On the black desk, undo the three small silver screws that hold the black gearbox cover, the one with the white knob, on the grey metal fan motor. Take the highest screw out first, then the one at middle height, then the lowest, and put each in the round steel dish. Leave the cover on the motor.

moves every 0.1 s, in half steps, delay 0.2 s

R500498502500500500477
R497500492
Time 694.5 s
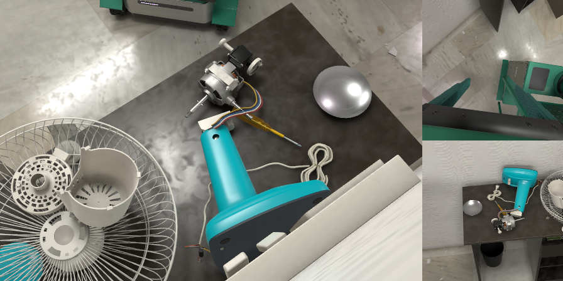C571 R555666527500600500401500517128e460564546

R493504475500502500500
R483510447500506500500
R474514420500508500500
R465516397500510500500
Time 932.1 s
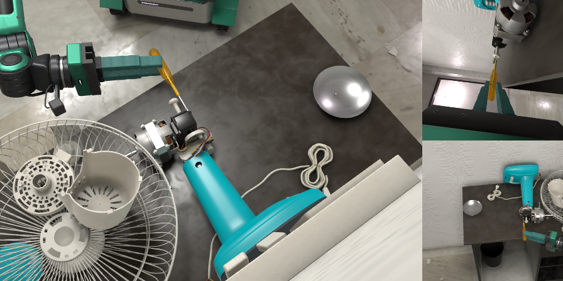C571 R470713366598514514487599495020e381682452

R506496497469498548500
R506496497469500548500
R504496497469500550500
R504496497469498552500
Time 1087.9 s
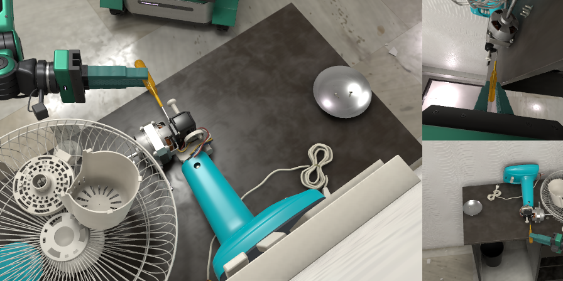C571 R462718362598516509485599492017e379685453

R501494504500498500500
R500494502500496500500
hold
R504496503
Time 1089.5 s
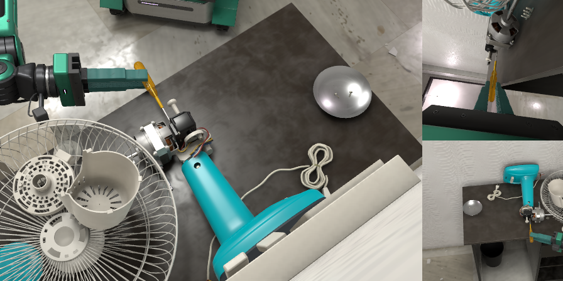C571 R462718361598516512485598491017e382685452

R508498497474500545500
R508498497473500549500e560368486
R508498497471500551500e580362490
R506498497471500551500
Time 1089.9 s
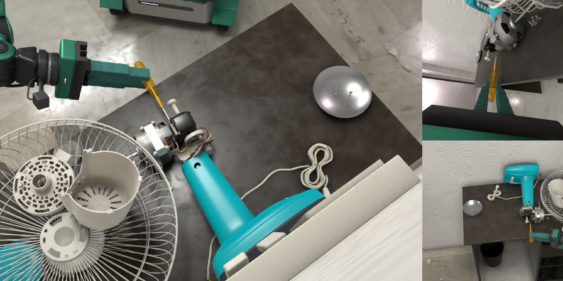C571 R463718361589545507457588477017e386654452

R507498495471500551500
R507498495471500553500
R505498495468500558500
R505498493465500564500e659398535
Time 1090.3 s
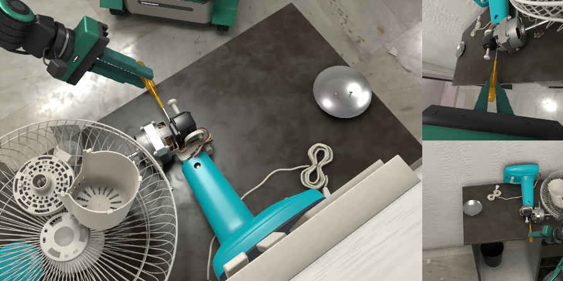C571 R463719361568573495431562462017e407619457

R503496492463500568500e646416541
R503496492461500569500e632440542
R501498492461498569500e631466533
R501496492461498569500e636490522
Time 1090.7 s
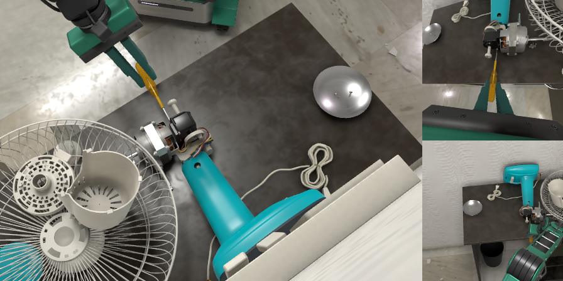C571 R463719361535591477414522454017e431599467

R501494494463498570500
R501494494463498570500
R501494494463498570500
R501494494463496568500
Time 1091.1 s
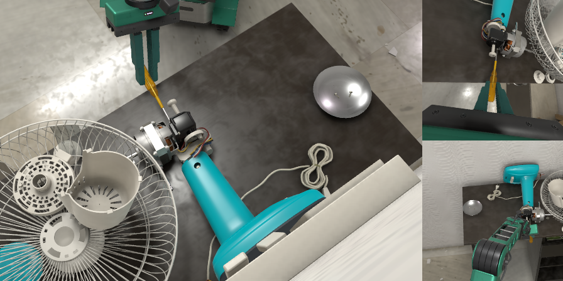C571 R462719361490587452417466456017e458591477

R503494494465496568500
R503494496465498570500
R504494497465498566500
R504494497470498557500
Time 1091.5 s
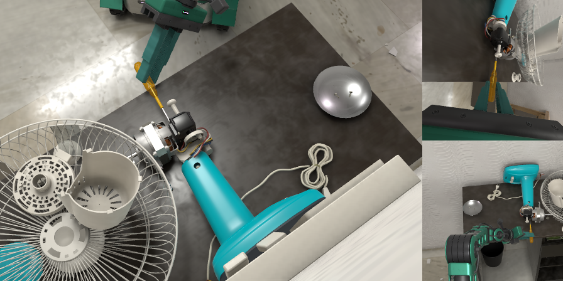C571 R461719360450552431450417474017e495610477

R504494497480496542500
R504494497489496523500
hold
hold
